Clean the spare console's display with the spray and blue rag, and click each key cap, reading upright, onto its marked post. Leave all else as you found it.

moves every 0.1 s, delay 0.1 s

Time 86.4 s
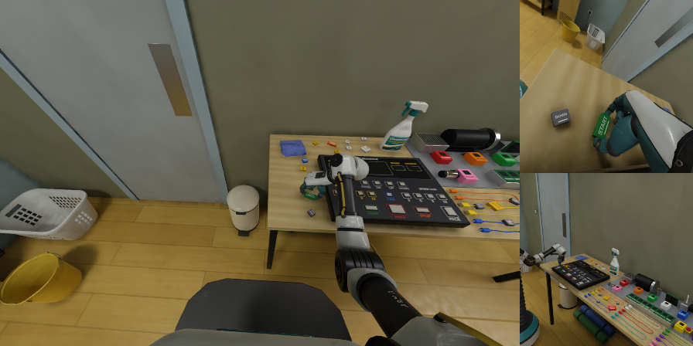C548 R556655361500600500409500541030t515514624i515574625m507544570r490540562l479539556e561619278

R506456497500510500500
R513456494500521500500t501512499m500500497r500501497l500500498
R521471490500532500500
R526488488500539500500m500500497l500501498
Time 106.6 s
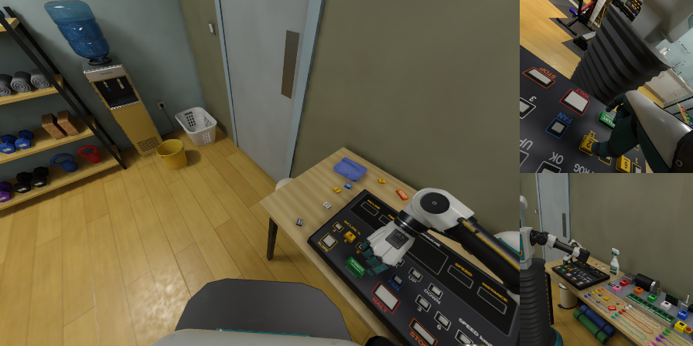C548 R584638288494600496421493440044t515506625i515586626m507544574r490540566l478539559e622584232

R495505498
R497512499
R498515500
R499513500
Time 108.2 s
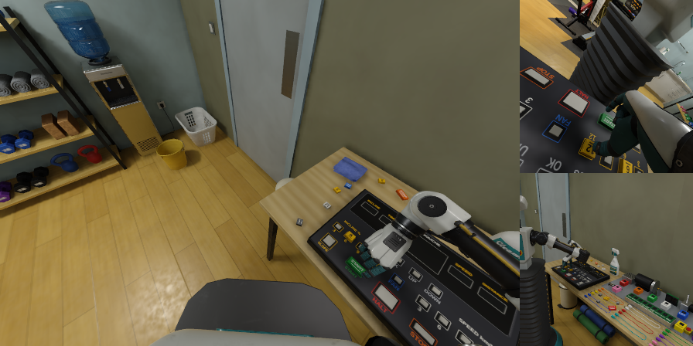C548 R584638288494600495419492442042t513508625i515586626m507544574r490540566l478539559e623581232

R530498531503526498500t501499500
R536499537503530497500
R538499540504532497500
R538499540504532496500
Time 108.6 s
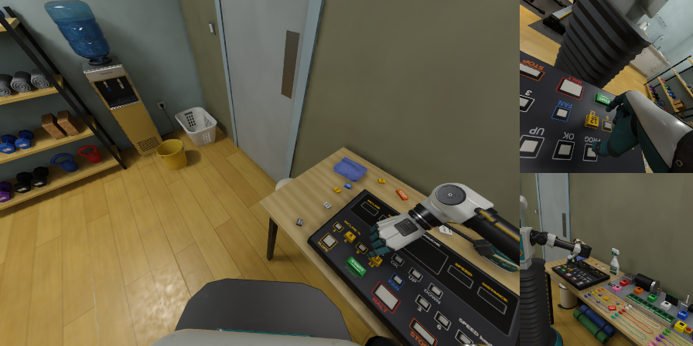C548 R595638299496600500405496470043t515507625i515586626m507544574r490540566l478539559e626575233

R538498540504532496500
R537499539504532496500
R536499539505532496500
R536499539505531496500
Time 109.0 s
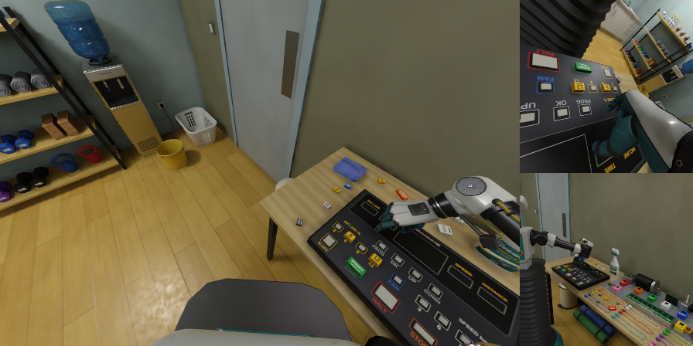C548 R612638317502600506402501519043t515507625i515586626m507544574r490540566l478539559e625577236

R537499540504532496500
R537499541504532496500
R536499541504532495500
R535499541504532495500
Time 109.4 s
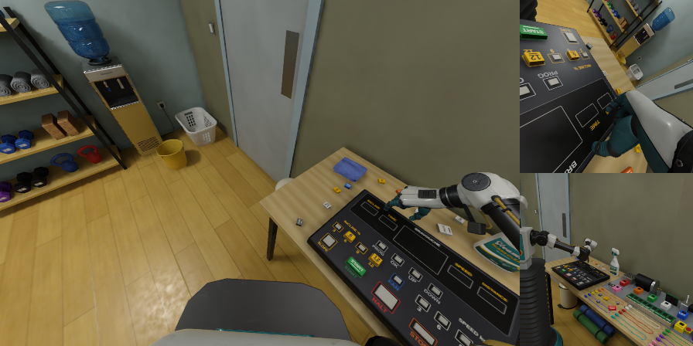C548 R628638333510599508419503559043t515507625i515586626m507544574r490540566l478539559e620587242

R535499540504532495500
R536499540504532495500
R537498541504532495500
R535503540504531496500
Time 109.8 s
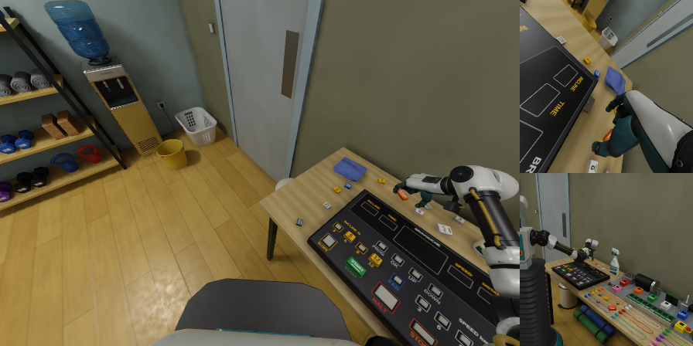C548 R641638346518598507447503585043t515507625i515586626m507544574r490540566l478539559e614595252

R533510538504530496500
R524519529503523496500
R511524516502513496500
R502523505
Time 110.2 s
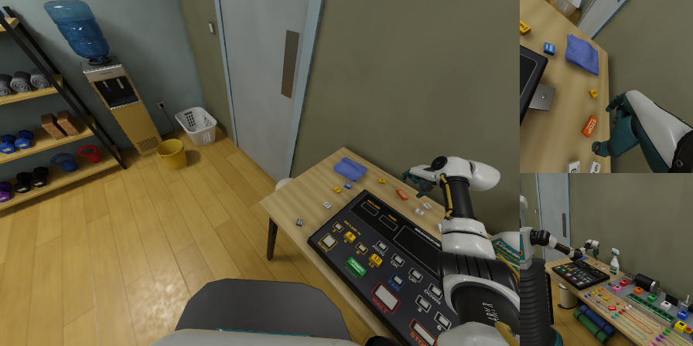C548 R656644361524597503486500599043t515507625i515586626m507544574r490540566l478539559e601598273

R499514500
R499505499
hold
hold
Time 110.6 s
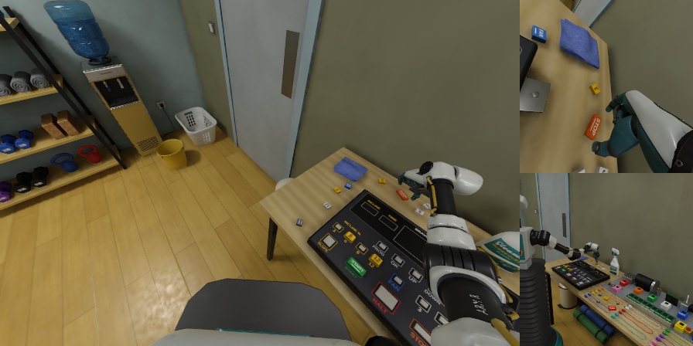C548 R656650362525597503488500599043t515507625i515586626m507544574r490540566l478539559e600599274

R498498499
hold
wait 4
R498497497
hold
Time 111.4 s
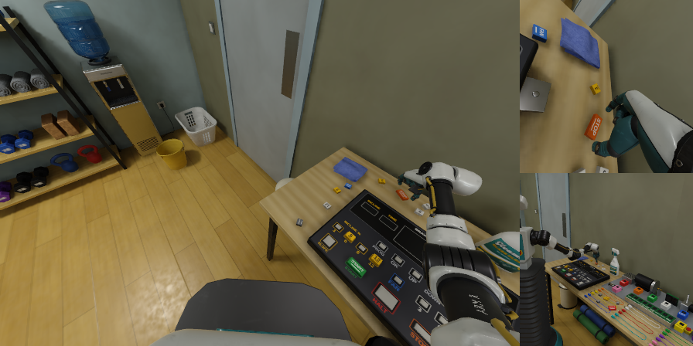C548 R656650362526597503488500599043t515507625i515586626m507544574r490540566l478539559e600599273

hold
R499497499
hold
hold
R499506500t501502500i500496500
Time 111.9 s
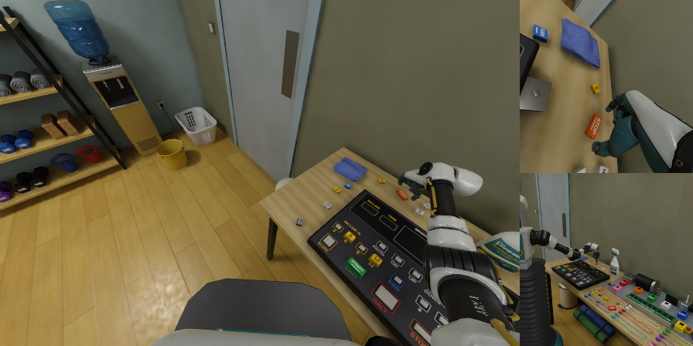C548 R656650362526597503488500599043t515507625i515586626m507544574r490540566l478539559e600599273

R499515501500501500500
R499517501i499496500
R499513500t500502500i500496500
R499505499500500500500t500502500i500496500
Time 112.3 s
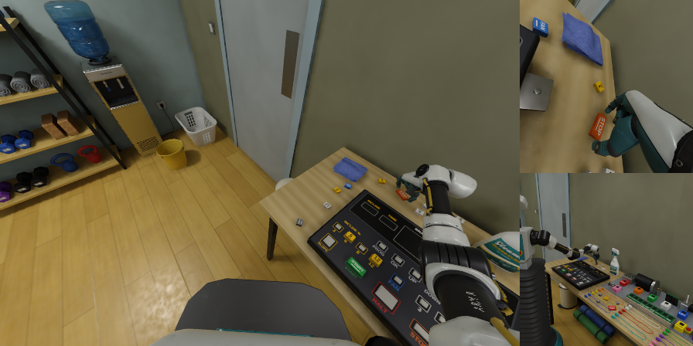C548 R656655362525597503489500599040t515509625i515583626m507544574r490540566l478539559e598599276

R498501498t500502500i500495500
Rt500503500i500495500
Ri500495500
Rt500504500i500494500
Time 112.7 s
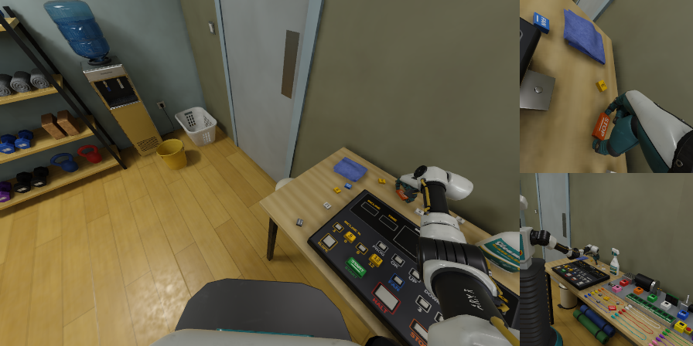C548 R656657362525597503489500599035t515511625i515578626m507544574r490540566l478539559e598598277

R499498498i500494500
R499495498t500500499i500498500
R499490498t500504499i501494499m500500499
R499477499t500510499i501491498m500500497r500500497l500500498
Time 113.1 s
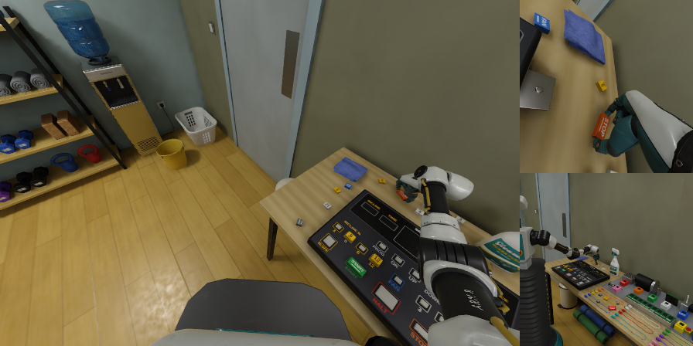C548 R656656362525597502489500599032t515512624i515574626m507544574r490540566l478539559e598598276

R497464499500499500500t501513499i502489498l501500497
R485454497500496500500m500500497r500500497
R471453495500492500500t501514499i501488498m500500497r500500497l501501497
R453466493500487501500m500500497
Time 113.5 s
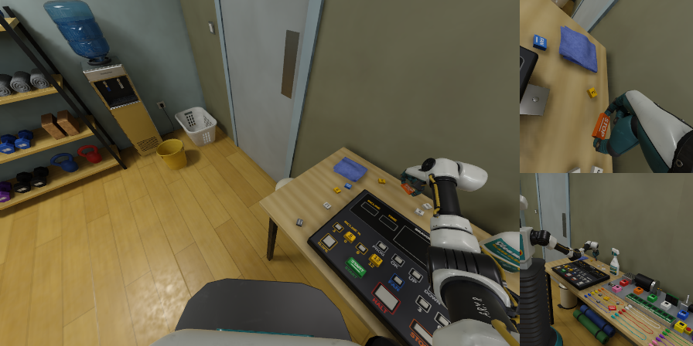C548 R651640362526597504484500599030t515513624i516573625m507544570r490540562l479540556e602600269

R442481492499484501500m500500497r500500497l500500498
R435492491499482501500t501512499m500500497r500501497l500500498
R434494492499481501500
R434495492499481502500m500500497r500501498l500501498
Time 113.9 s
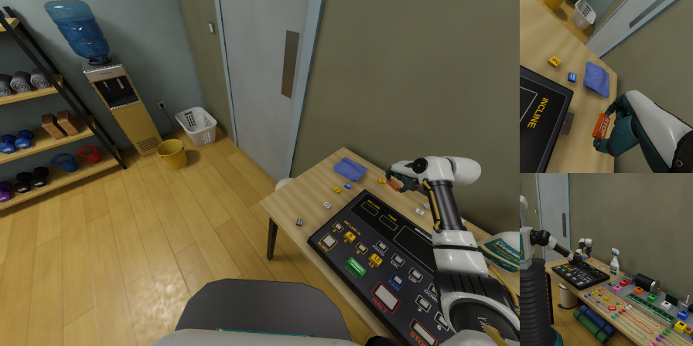C548 R628635359524597509462501592030t515514625i515574625m507544566r490541558l479540553e602605260

R434495492499481502500
R434495492499481502500m500501497r500501498l500501498
R434494492499481501500
R434494492499481501500
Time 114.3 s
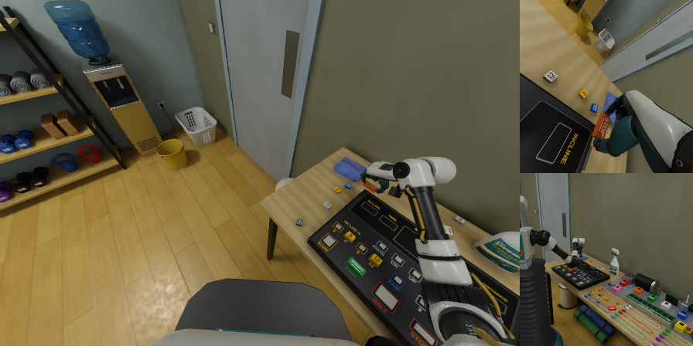C548 R606634356520597512442502581031t515514625i515574625m507545563r490542557l478541551e598610258

R436494493499482501500
R445495494499484501500
R458495495499488501500
R477497497499493501500
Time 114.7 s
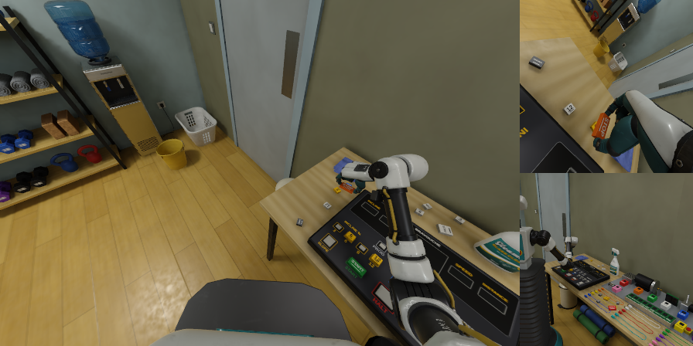C548 R583632354516597516425502566031t515514625i515574625m507545563r490542556l478541551e587617261

R491498499
hold
hold
hold
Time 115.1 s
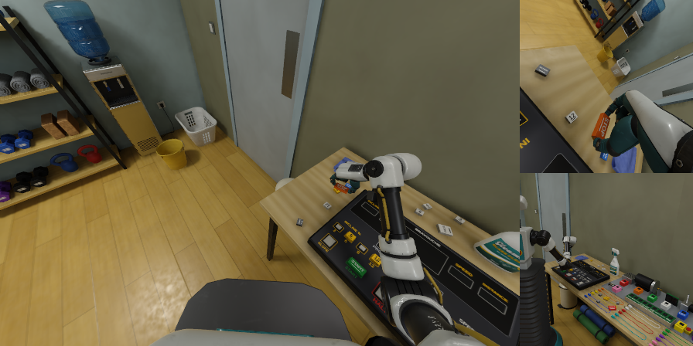C548 R579632353515598516422502563031t515514625i515574625m507545563r490542556l478541551e583619263

hold
R498499500
hold
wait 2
B498499497
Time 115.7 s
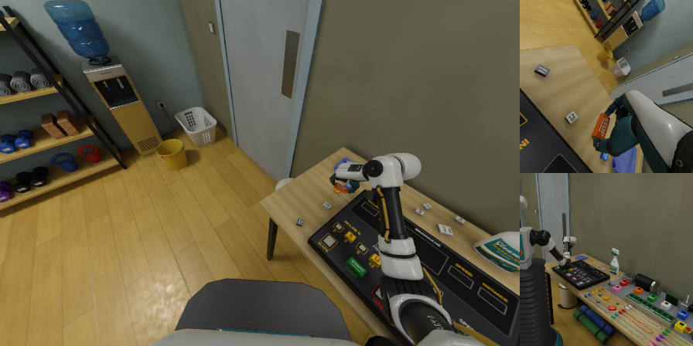C548 R579632354515598516422502563031t515514625i515574625m507545563r490542556l478541551e583619263

B492496486
B484493471
B475490457
B468487446
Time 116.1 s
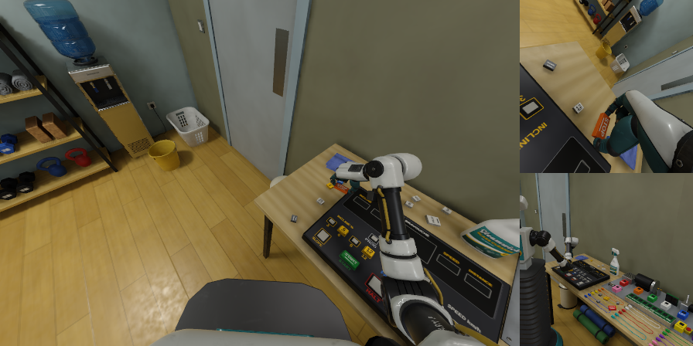C549 R579633352515598515422502563031t515514625i515574625m507545563r490542556l478541551e584619260

B462484437
R499498499501500500500 B459483431
B458484428
B459484429
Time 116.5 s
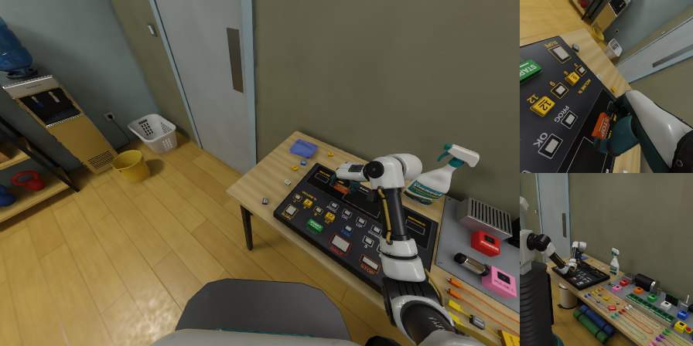C548 R579632353515598516422502563031t515514625i515574625m507545563r490542556l478541551e581619267

B461485433
B465486441
B471488450
B479491463
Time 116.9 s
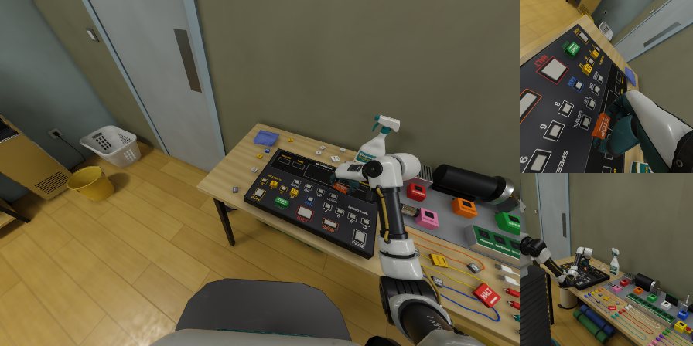C548 R578632354515598516422501563031t515514625i515574625m507545563r490542556l478541551e581619267

B488495478
R498500503
hold
hold
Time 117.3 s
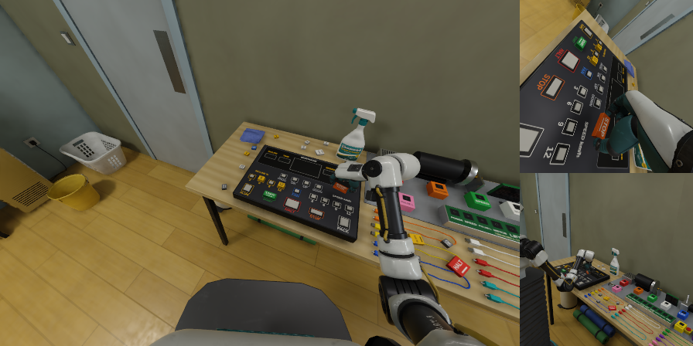C548 R578632354515598516422501563031t515514625i515574625m507545563r490542556l478541551e582619264

hold
hold
hold
hold
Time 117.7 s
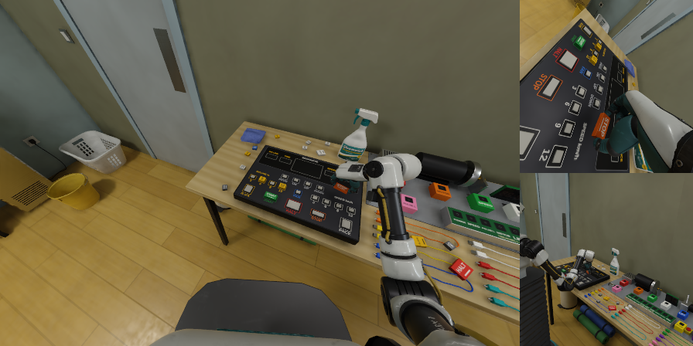C548 R579633353515598516422502563031t515514625i515574625m507545563r490542556l478541551e583619263

hold
hold
hold
hold
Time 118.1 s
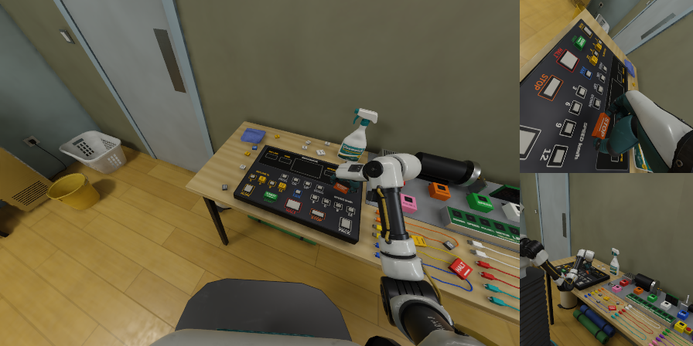C548 R579632354515598516422502563031t515514625i515574625m507545563r490542556l478541551e583619263

R491500491501497500500
R481502483501494500500
R471505475501491500500
R466506470502490499500t500513498r499501500l500501500
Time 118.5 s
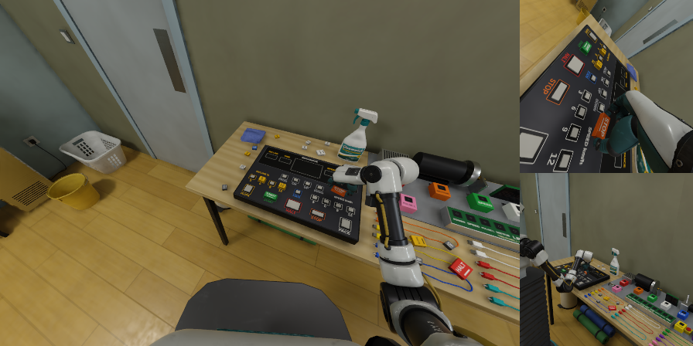C548 R574633350514597518419501558031t515514625i515574625m507545563r490542556l478541551e582620260

R463507467502488499500
R464506468502488500500
R470505474501490500500
R478505481501493500500
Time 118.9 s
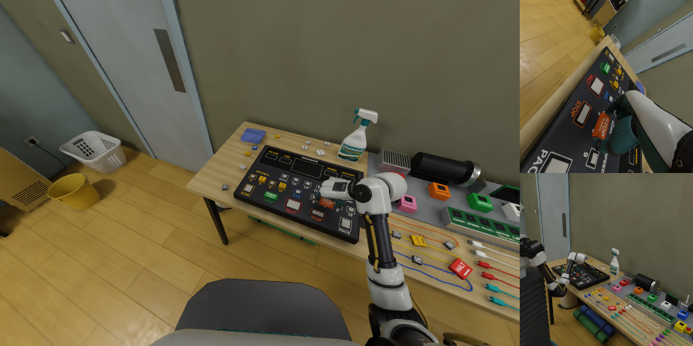C548 R560637337512597523410500544031t515514624i515574626m507545563r490543556l478542551e573627249

R486503489500496500500
R493502494
R497500498
hold
